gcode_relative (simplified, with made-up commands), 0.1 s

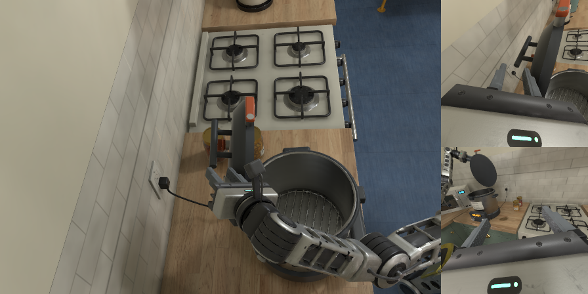R 427 -333 365, 41 91 -7, 91 -40 12, 110. L 423 623 551, 92 -18 -36, -35 -78 -51, 35. Camera 33 830 1235, 52 -29 -80, -65 -75 -14

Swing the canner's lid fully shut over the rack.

T2 G91 G1 X-5.1 Y-7.7 Z-1.9 A-0.5 B0.5 C-0.5 S34.9
